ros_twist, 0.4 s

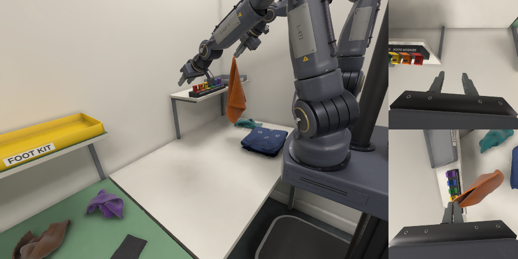R 515 -143 522, 70 -5 -71, -71 6 -71, 2. L 620 150 430, 81 -10 -57, 13 99 0, 43. Base. Camera 2 743 563, 64 -65 -41, -73 -67 -9

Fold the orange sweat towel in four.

right_twist: {linear: {x: -0.001, y: 0.003, z: 0.001}, angular: {x: 0.00, y: 0.00, z: 0.00}}
right_gripper: {position: 0.004}
left_twist: {linear: {x: -0.001, y: 0.003, z: 0.000}, angular: {x: -0.01, y: 0.00, z: 0.00}}
left_gripper: {position: 0.043}
cmd_vel: {linear: {x: -0.040, y: 0.254}, angular: {z: 0.003}}
